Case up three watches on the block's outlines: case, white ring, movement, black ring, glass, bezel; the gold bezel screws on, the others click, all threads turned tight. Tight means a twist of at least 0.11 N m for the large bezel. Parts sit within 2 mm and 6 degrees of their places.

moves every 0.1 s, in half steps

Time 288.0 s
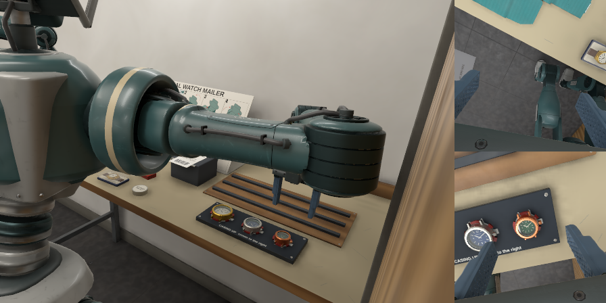C522 R550594409500600500584500446083e541532335 L374569484500600500595500469110e309502447

R517422509
R508456503
R502484502
hold
hold
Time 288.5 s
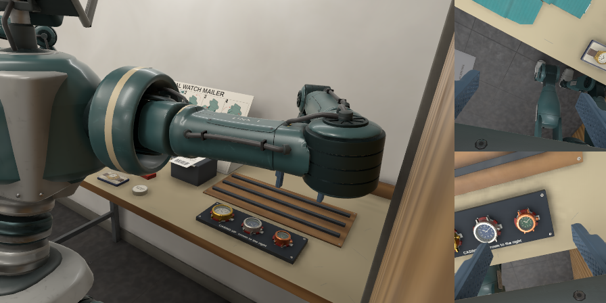C522 R552586410500600500584500446090e542532335 L374568484500600500595500469110e309502447

hold
hold
hold
hold
hold
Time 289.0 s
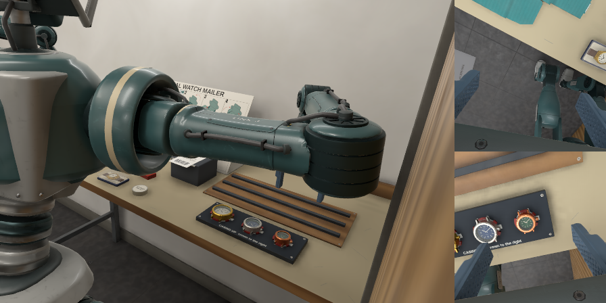C522 R552586410500600500584500446090e542532335 L374568484500600500595500469110e309502447

done
